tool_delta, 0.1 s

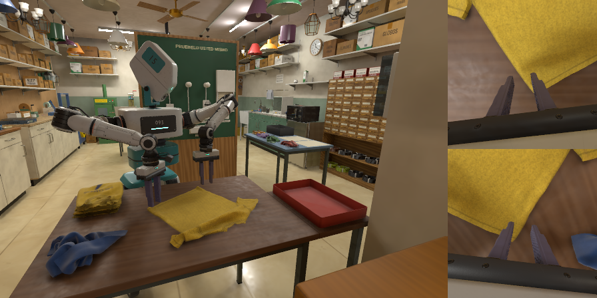R -293 443 862, 2 100 -1, -36 0 -93, 37. L -88 442 1089, 1 100 -1, -91 0 -42, 37. Base. Camera 1306, 0 24 97, 100 0 0

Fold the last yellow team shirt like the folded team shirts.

R481487501501496515503 L480516501499496484503 B500500500
